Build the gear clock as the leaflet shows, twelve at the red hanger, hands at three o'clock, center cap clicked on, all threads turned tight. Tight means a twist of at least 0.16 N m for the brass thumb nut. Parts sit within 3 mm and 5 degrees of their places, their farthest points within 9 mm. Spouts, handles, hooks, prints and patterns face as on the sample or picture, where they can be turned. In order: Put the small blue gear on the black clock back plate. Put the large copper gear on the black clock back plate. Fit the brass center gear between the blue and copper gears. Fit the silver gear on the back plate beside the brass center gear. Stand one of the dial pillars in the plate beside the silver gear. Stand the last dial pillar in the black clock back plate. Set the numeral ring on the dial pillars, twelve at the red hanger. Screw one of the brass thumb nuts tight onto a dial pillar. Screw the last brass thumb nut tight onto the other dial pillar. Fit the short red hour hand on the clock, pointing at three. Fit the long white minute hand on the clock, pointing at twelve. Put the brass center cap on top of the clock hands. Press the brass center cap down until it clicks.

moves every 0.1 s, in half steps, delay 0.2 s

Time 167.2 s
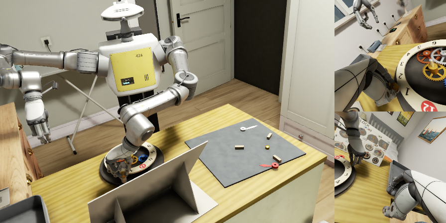C529 R364639477501600500527500404038t514523634i526578635m507578636r489543571e295577561 L435676456499600499600501495010t516465633i522433636m506446631r489453560e502623529

Lt500469487
L502500505500500500500t500469487
Lt500469487i502529488m500499501
Lt499469487i502529488
Lt499469487
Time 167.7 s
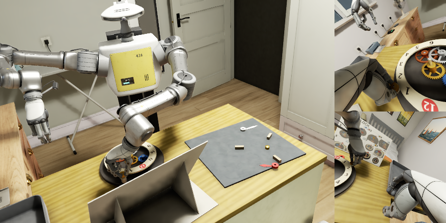C529 R364639477501600500527500404038t514523634i526578635m507578636r489543571e295577561 L435675456499600498600501493010t516465633i519433636m506446632r489453560e501623529

L503500504500500500500t498469487m501498502
L502500505t498469487i498528489
Lt498469486i497528488
Lt498469487i499529488
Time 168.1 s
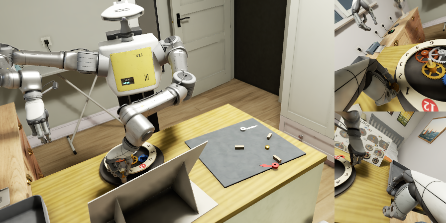C529 R364639477501600500527500404038t514523634i526578635m507578636r489543571e295577561 L435675455499600498600501494009t516465633i524433637m506446632r489453560e501623529

Lt498471488i500530487
Lt498486495i498514495m500499500
Lt500501500i498500500m499500500
Li497499500m500499500
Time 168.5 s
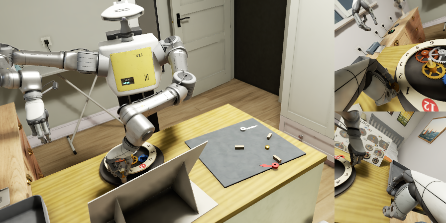C529 R364639477501600500527500404038t514523634i526578635m507578636r489543571e295577561 L435675455499600498600501494010t516465633i525432637m506445632r489453560e501623529

Li498499500
Lt500500499i499499500m500498501
Lt500501500i499499500m500497501
Lt499504500i499495499m500491501r500501501
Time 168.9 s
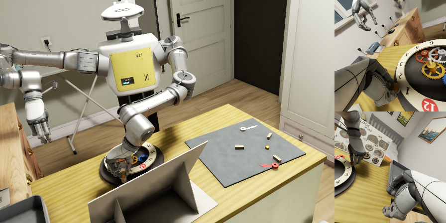C529 R364639477501600500527500404038t514523634i526578635m507578636r489543571e295577561 L435675455499600498600501493013t516467633i522430637m506446632r489453560e501623529

Lt499508501i501494499m501479503r500502505
Lm501474503r500501506
Li501498499m501477503r500501506
Lt500501500i503500499m500495501r500501506
Lt500499500m500503500
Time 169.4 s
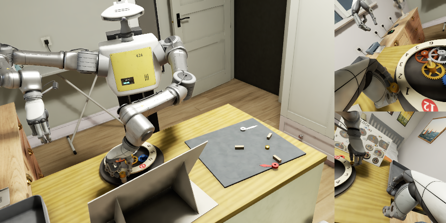C529 R364639477501600500527500404038t514523634i526578635m507578636r489543571e295577561 L435675456499600498600501493034t514474634i522424636m507424634r489455565e501623529

Li503500500m500506500r500501503
Lm500503500
Lr500500501
hold
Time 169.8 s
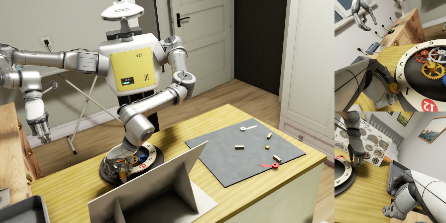C529 R364639477501600500527500404038t514523634i526578635m507578636r489543571e295577561 L435675456499600498600501493034t514474634i525424635m507424635r489456570e501623529

hold
L502500505501490498500
L501502507504476496500
L503502508504466496500
L501502507501462498500
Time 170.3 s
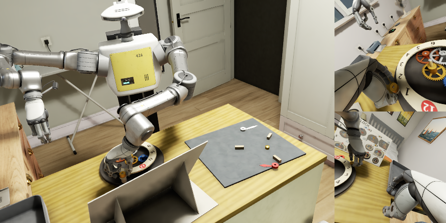C529 R364639477501600500527500404038t514523634i526578635m507578636r489543571e295577561 L435675456501600500600499501034t515474634i526424636m507424635r489456571e503623529

L501500507500462500500
L502500505499464502500
L502502505499464502500e531492504
L500502504500464500500
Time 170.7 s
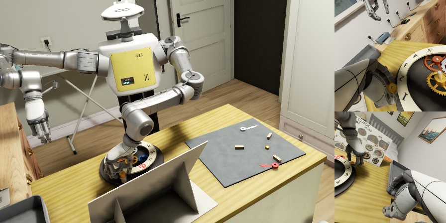C529 R364639477501600500527500404038t514523634i526578635m507578636r489543571e295577561 L435675457502600501596498529034t515474634i526424636m507424635r489456571e512624531

L502500505498462499500
L502500505498462499500
L502502505499464502500
L500502504499464502500
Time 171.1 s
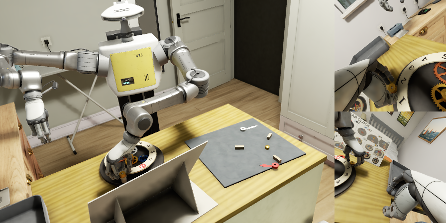C529 R364639477501600500527500404038t514523634i526578635m507578636r489543571e295577561 L435676457502600501584498554034t515474634i526424636m507424635r489456571e518623532

L500500504500462500500
L500500504498462499500
L500500504498472499500
hold
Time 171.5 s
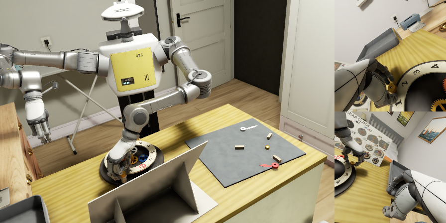C529 R364639477501600500527500404038t514523634i526578635m507578636r489543571e295577561 L435676458501600501567498574034t515474634i526424636m507424635r489456571e520625532

hold
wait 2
Lt500498500i500503500m500501500
Lt501496500i500506500m500504500
Lt501496500m500504500
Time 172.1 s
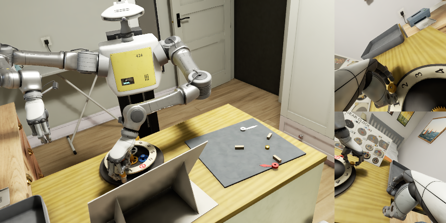C529 R364639477501600500527500404038t514523634i526578635m507578636r489543571e295577561 L435676458502600501563498578033t515474634i526425636m507425635r489456571e520626533

Lt501496500i500506500m500504500
Lt501496500i500506500m500504500
Li500506500m500504500
Lt501497500i500501499m500505500
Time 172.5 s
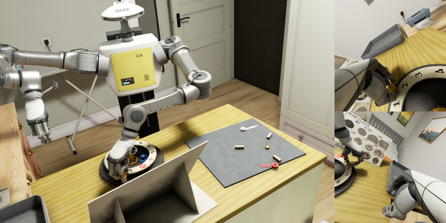C529 R364639477501600500527500404038t514523634i526578635m507578636r489543571e295577561 L435676458502600501563498578022t515469634i526432636m507429635r489456571e520626533

Lt501496500m500499500
Lt501492498i499507498m500504498
Lt502479493i498514496m500510495r500500497
L501502503500506500500t502474490i497517495m499514494
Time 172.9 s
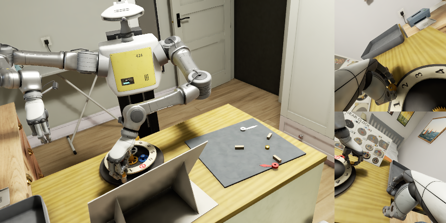C529 R364639477501600500527500404038t514523634i526578635m507578636r489543571e295577561 L435675458502600501563498578019t516466634i526433635m507430635r489456571e520626533

L501502503502530501500t502475490m499514494r500500497
L504500502502554501500t502474490i497515495m499514495r500500497
L504500502500564500500t503472489m500515494r500500497
L501500503499566502500t503471487i496518493m501516493r500500497
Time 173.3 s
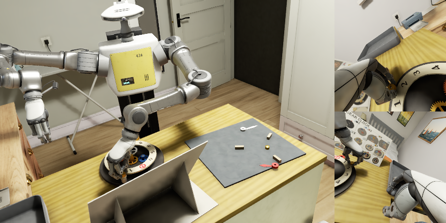C529 R364639477501600500527500404038t514523634i526578635m507578636r489543571e295577561 L435676458502600501577498564014t516464633i526436635m505432635r489456568e519624532

L500500504501568503500t503468485i495520492m501517492r500499497
L497502505502566501500t503467484i495522491r500499497
L498502504500556500500t503466484r500499497
L501502503500542500500t503466484r500499497
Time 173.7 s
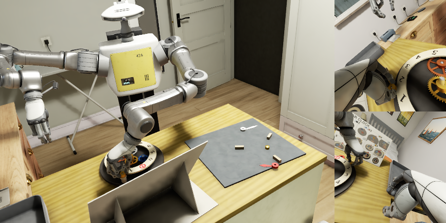C529 R364639477501600500527500404038t514523634i526578635m507578636r489543571e295577561 L435675458501600501598499522014t516464633i524435636m506433635r489455564e512623530

L500504500500524500500t503466484i498519492
L501510498500510500500t503470486i498516493m500517492r500499499
L503510499t504468485r500499499
Lt504468485m499517492
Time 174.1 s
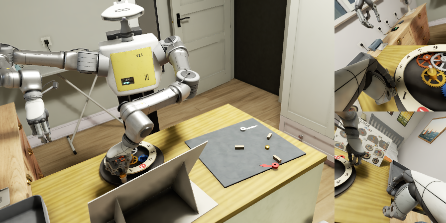C529 R364639477501600500527500404038t514523634i526578635m507578636r489543571e295577561 L435674458501600501600499502005t517460632i524444633m507434634r489454561e505622529

Lt504468484
L502502501500500500500t504468484
Lt504468484
Lt504468484
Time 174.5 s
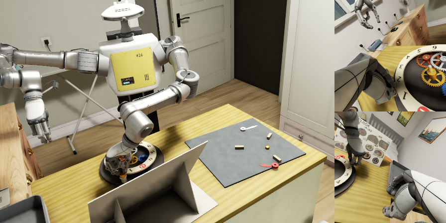C529 R364639477501600500527500404038t514523634i526578635m507578636r489543571e295577561 L434674458501600501600499502005t517460633i524444633m506435634r489454560e505622529

Lt504468484
L501500503500500500500t504468484
Lt504468484
Lt504468484
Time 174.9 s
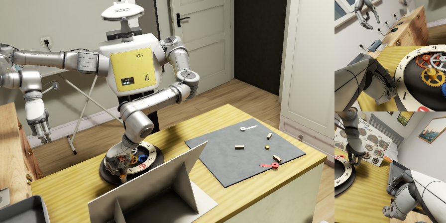C529 R364639477501600500527500404038t514523634i526578635m507578636r489543571e295577561 L434674458500600502600500501004t517460633i524445633m506435634r489454560e505622529

Lt504468484
L500500504500500500500t504468484
Lt504468484
Lt504468484
Lt504468484
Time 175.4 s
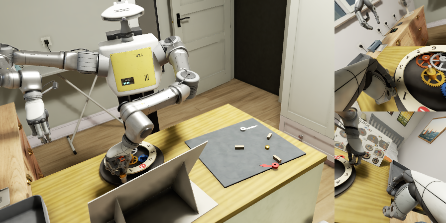C529 R364639477501600500527500404038t514523634i526578635m507578636r489543571e295577561 L434674458500600502600500500004t517461633i524445633m506435634r489454560e505622529

Lt504468484
Lt503471486i498509495m500514493r500500501
Lt501487494i500498499m500504497r500502505
Lt498507501i501485502m501493501r500503507
Lt498514501i502482502m501490501r500501506
L500500504t497516502i501482503m501488502r500501506
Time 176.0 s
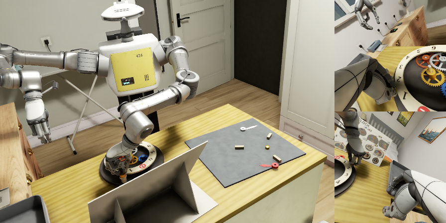C529 R364639477501600500527500404038t514523634i526578635m507578636r489543571e295577561 L435674458500600502600500500007t517461632i524441633m506435634r489456564e505622529

Lt497515502i501491501m500494501r500500505
Lt499505500i500497500r500501504
Lt500499500
hold
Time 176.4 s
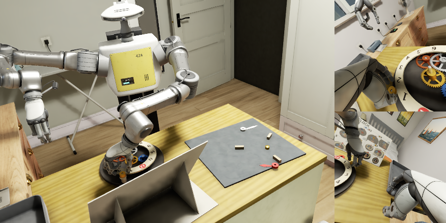C529 R364639477501600500527500404038t514523634i526578635m507578636r489543571e295577561 L434674459500600502600500501037t514477634i526424636m507424636r489456571e505622529

hold
L503508499495482497500t500499500
L504514496493466496500
L506510496494462499500
L503506499497464501500
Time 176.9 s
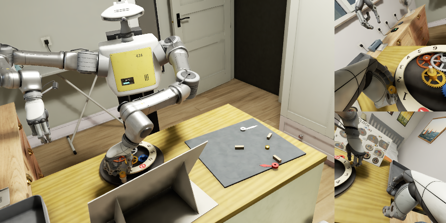C529 R364639477501600500527500404038t514523634i526578635m507578636r489543571e295577561 L434675458502600500600498509034t514475634i526425635m507424636r489457572e509623530

L502504501499464502500
L503504499499462502500
L503504499499462502500e519492503
L502504501499466502500
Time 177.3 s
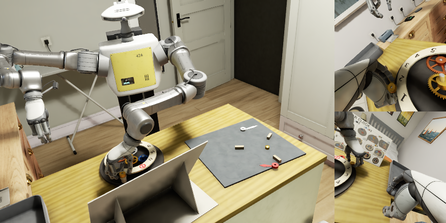C529 R364639477501600500527500404038t514523634i526578635m507578636r489543571e295577561 L435676457502600499593499536034t514474634i526425635m507424636r489457572e516624531

L500504504499478502500
hold
hold
L497504510500500500500
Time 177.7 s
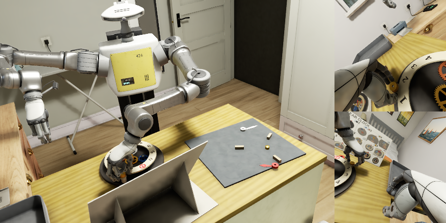C529 R364639477501600500527500404038t514523634i526578635m507578636r489543571e295577561 L436676456501600499584500554033t515474634i526425635m507424636r489457572e519623532

hold
L498504508t500499500i500501500m500502500
Lt501496500i500504500m500505500
Lm500505500
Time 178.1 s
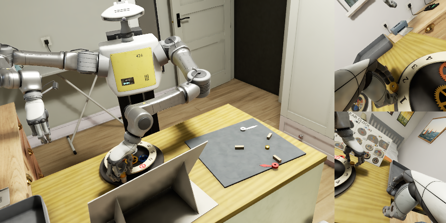C529 R364639477501600500527500404038t514523634i526578635m507578636r489543571e295577561 L435676456501600498584500553033t515474634i526425635m507424636r489457572e519623532

L500504504t501496500i500504500m500505500
Lt500497500i500504500m500505500
Lt500502500i500504500m500505500
Li500504500m500506500
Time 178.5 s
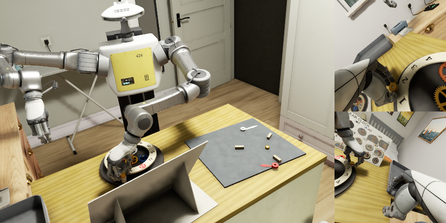C529 R364639477501600500527500404038t514523634i526578635m507578636r489543571e295577561 L435677456501600499584500554024t515469634i526429635m507430636r489457572e518623532

Li500504500m500506500
Li500499500m500506500
Lm500506500
Lt500500501i500501499m500501499
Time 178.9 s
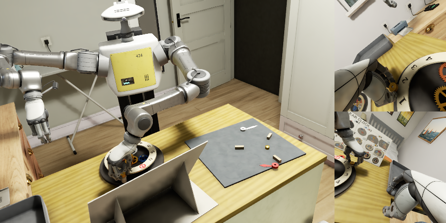C529 R364639477501600500527500404038t514523634i526578635m507578636r489543571e295577561 L435677456501600499584500554019t515470634i526433636m507437636r489457572e518623532

Lt501485497i499509498m500507496r500500498
L503502504500506500500t501488497i499508498m500506496r500500497
L503502504501526498500t501488497i499508499m499508497r500500497
L503502504501550498500t501488496i499508498m499509496r500500497
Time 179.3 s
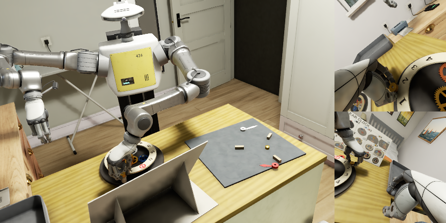C529 R364639477501600500527500404038t514523634i526578635m507578636r489543571e295577561 L435677456501600499585500553017t515469634i526433635m507438636r489457571e518624532

L503502504501562498500t501487497i498509498r500499497
L502502505500564500500t501487497i498511497m500509496
L502500505500554500500t500487496i498512496r500499498
L503500508500542500500t500487496i498513496
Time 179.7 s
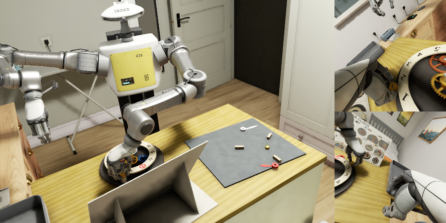C529 R364639477501600500527500404038t514523634i526578635m507578636r489543571e295577561 L435677455501600498598499521014t516466633i526432636m506440635r489456567e509623530

L503502508500526500500t500485495i498514495
Lt500483495i498516495m500508497r500500499
L504500509501504498500t501481494i498517495
Lt501480493i498517494m499508496
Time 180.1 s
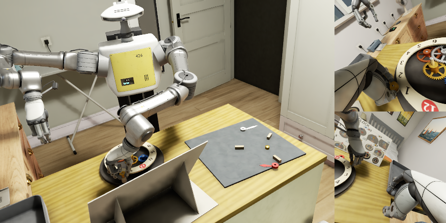C529 R364639477501600500527500404038t514523634i526578635m507578636r489543571e295577561 L435677455500600498600500496012t516466633i525433636m507443634r489456565e502623529

L503502508t501478493i498518494m499509496r500499499
Lt501477492i498519493
L502500505500500500500t501475491i497520493m500506497
Lt501473490i496522492m500502499r500500499
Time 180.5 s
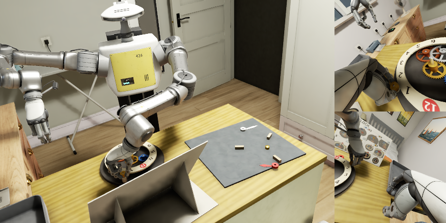C529 R364639477501600500527500404038t514523634i526578635m507578636r489543571e295577561 L435677455500600498600499496010t516466634i526433636m506446634r489455564e502622529

Lt501472489i496523491m500499501
Lt501471489i496524491r500500499
L501500503500500500500t502470488i496526490m500500501
Lt501470488i495525491m499509495
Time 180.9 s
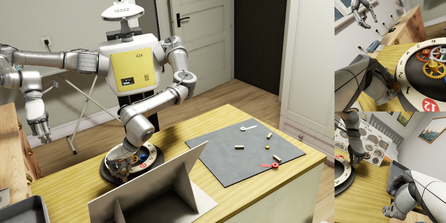C529 R364639477501600500527500404038t514523634i526578635m507578636r489543571e295577561 L435677455500600498600500496007t516465634i527433636m506450632r489455563e502622529

Lt502469487i495526490m499510494r500499499
Lt502469487i492527489m499510494
Lt502468486i493528489
L503502508t501475490i492521492m499505497
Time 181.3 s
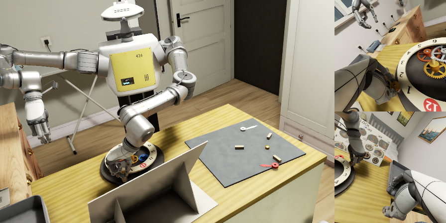C529 R364639477501600500527500404038t514523634i526578635m507578636r489543571e295577561 L435676455500600498600500496001t516462633i531434637m506455630r489454562e502622529

Lt500492497i494506498m500501499
Lt500501500i499498500m500499500
Lt500501500i500498500m500498500
Lt500501500i500498500
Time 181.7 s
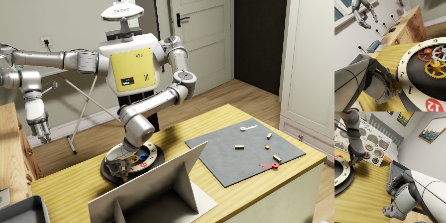C529 R364639477501600500527500404038t514523634i526578635m507578636r489543571e295577561 L435676455500600498600500496002t516463634i530434637m506455630r489454562e502622529

Lt500501500i499498500m500498500
Lt499503500i499496500m500497501
Lt499507500i499494499m501489502r500501503
Lt498512500i497494499m501480504r500501505
Lt498512500i497494499m501477504r500501506
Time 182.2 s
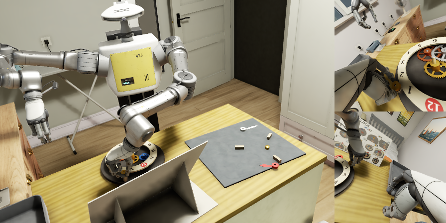C529 R364639477501600500527500404038t514523634i526578635m507578636r489543571e295577561 L435677456500600499600500496011t516467634i529429637m506450631r489454562e502622529

Lt499506501i498497500m500482503r500501505
Lt500501500r500502504
Lt500498500r500501503
Lt500497500i499501500r500501502
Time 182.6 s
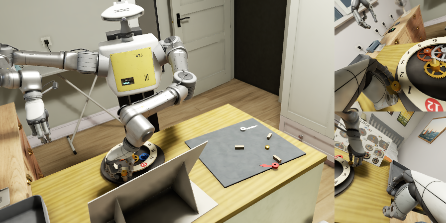C529 R364639477501600500527500404038t514523634i526578635m507578636r489543571e295577561 L435677456500600498600500496036t514477634i526424636m507426635r489456569e502622529

Lm500499500
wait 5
L502500505500502500500
hold
hold
hold
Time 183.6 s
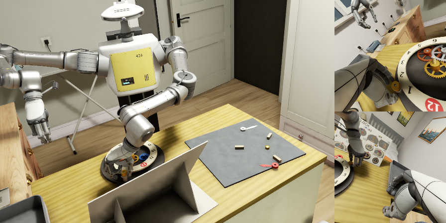C529 R364639477501600500527500404038t514523634i526578635m507578636r489543571e295577561 L435677456500600499600500495033t514474634i525425636m507425635r489457571e502622529

L502480505501500498500t500503500i500497500m500497500
L501464507503500499500
L503470517
L504492524
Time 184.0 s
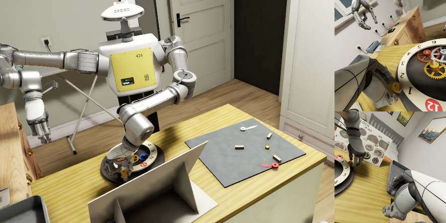C529 R364639477501600500527500404038t514523634i526578635m507578636r489543571e295577561 L435673456501600500600499495037t514476634i525423636m507422635r489457571e502620528

L506518519
L504532509
L502524505
L500510504
